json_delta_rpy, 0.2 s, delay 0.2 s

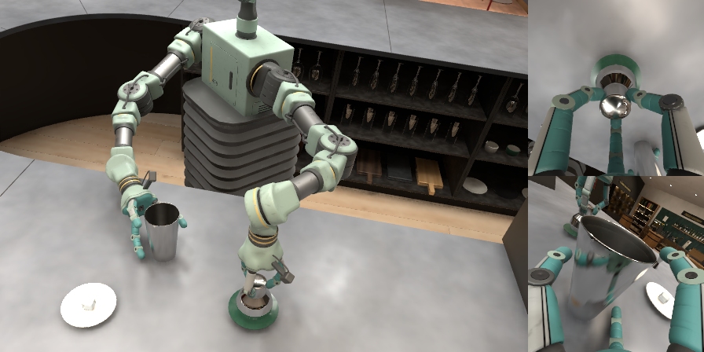R 535 382 83, 8 99 -14, 99 -9 -5, 135, tips 0 -76 147, 65 38 147, -65 38 147. L 416 655 102, -1 0 -100, 87 50 -1, 38, tips 0 26 146, 23 -14 145, -24 -14 146. Camera 864 1154 942, -51 -60 -62, -80 59 10

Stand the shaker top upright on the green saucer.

{"left": {"position": {"x": 0.5, "y": -0.1, "z": -3.5}, "grip": 0.17}}
